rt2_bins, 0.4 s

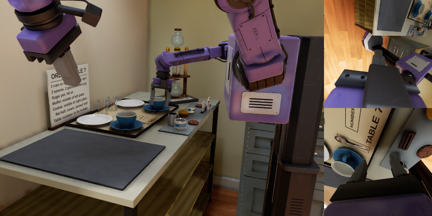R 423 -369 108, 7 19 -98, -93 -34 -13, 64. L 458 481 368, -7 -53 -85, -22 -82 53, 0. Base. Camera 201 1000 464, 15 -95 -26, -99 -16 2

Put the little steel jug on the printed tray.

0 92 137 128 146 153 115 80 128 128 128 128 128 128 254 128 128 128
